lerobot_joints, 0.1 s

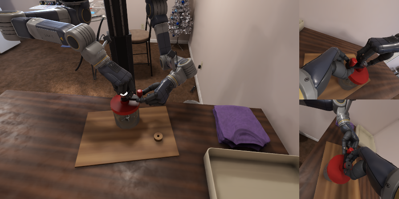R joints 39 95 -90 86 101 -54 -10, 544 -77 174, 0 -1 -100, 57 83 -1, 23, tips 15 27 124, 24 64 125, 6 66 125, -10 41 57, -21 40 52. L joints 8 37 -14 73 71 -72 13, 565 -19 152, -30 -86 -41, -95 32 0, 6, tips 16 -32 124, 16 -62 125, 6 -45 63, -10 -43 56, -22 -42 51. Torso joints 596. Base. Camera 1004 -111 556, -70 21 -68, 29 96 0
{"right_j1.pos": 38.6, "right_j2.pos": 95.2, "right_j3.pos": -90.2, "right_j4.pos": 86.2, "right_j5.pos": 100.5, "right_j6.pos": -53.7, "right_j7.pos": -9.9, "right_grip.pos": 24, "right_thumb_x.pos": 15.1, "right_thumb_y.pos": 27.3, "right_thumb_z.pos": 123.9, "right_index_x.pos": 24.0, "right_index_y.pos": 64.5, "right_index_z.pos": 125.0, "right_middle_x.pos": 6.3, "right_middle_y.pos": 65.8, "right_middle_z.pos": 124.8, "right_ring_x.pos": -9.8, "right_ring_y.pos": 40.9, "right_ring_z.pos": 57.4, "right_little_x.pos": -21.5, "right_little_y.pos": 40.3, "right_little_z.pos": 52.1, "left_j1.pos": 7.9, "left_j2.pos": 37.2, "left_j3.pos": -14.3, "left_j4.pos": 73.3, "left_j5.pos": 71.1, "left_j6.pos": -72.4, "left_j7.pos": 13.2, "left_grip.pos": 7, "left_thumb_x.pos": 15.5, "left_thumb_y.pos": -32.2, "left_thumb_z.pos": 123.5, "left_index_x.pos": 15.9, "left_index_y.pos": -62.1, "left_index_z.pos": 125.3, "left_middle_x.pos": 6.4, "left_middle_y.pos": -45.1, "left_middle_z.pos": 62.7, "left_ring_x.pos": -10.2, "left_ring_y.pos": -43.4, "left_ring_z.pos": 56.2, "left_little_x.pos": -21.9, "left_little_y.pos": -41.6, "left_little_z.pos": 51.1, "t1.pos": 596.1, "forward.pos": 0.0, "left.pos": 0.0, "turn_left.pos": 0.0}

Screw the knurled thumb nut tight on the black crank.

{"right_j1.pos": 38.2, "right_j2.pos": 100.8, "right_j3.pos": -95.3, "right_j4.pos": 92.3, "right_j5.pos": 88.1, "right_j6.pos": -49.2, "right_j7.pos": 21.0, "right_grip.pos": 8, "right_thumb_x.pos": 16.1, "right_thumb_y.pos": 44.8, "right_thumb_z.pos": 119.0, "right_index_x.pos": 22.5, "right_index_y.pos": 56.9, "right_index_z.pos": 123.0, "right_middle_x.pos": 6.3, "right_middle_y.pos": 58.3, "right_middle_z.pos": 121.8, "right_ring_x.pos": -9.8, "right_ring_y.pos": 41.1, "right_ring_z.pos": 56.8, "right_little_x.pos": -21.5, "right_little_y.pos": 41.2, "right_little_z.pos": 51.1, "left_j1.pos": 7.8, "left_j2.pos": 37.2, "left_j3.pos": -14.3, "left_j4.pos": 73.2, "left_j5.pos": 71.2, "left_j6.pos": -72.5, "left_j7.pos": 13.1, "left_grip.pos": 0, "left_thumb_x.pos": 19.6, "left_thumb_y.pos": -70.1, "left_thumb_z.pos": 104.5, "left_index_x.pos": 23.3, "left_index_y.pos": -22.0, "left_index_z.pos": 102.3, "left_middle_x.pos": 6.4, "left_middle_y.pos": -45.1, "left_middle_z.pos": 62.6, "left_ring_x.pos": -10.5, "left_ring_y.pos": -42.8, "left_ring_z.pos": 56.0, "left_little_x.pos": -21.5, "left_little_y.pos": -41.6, "left_little_z.pos": 51.0, "t1.pos": 596.1, "forward.pos": -0.1, "left.pos": 0.2, "turn_left.pos": 0.0}
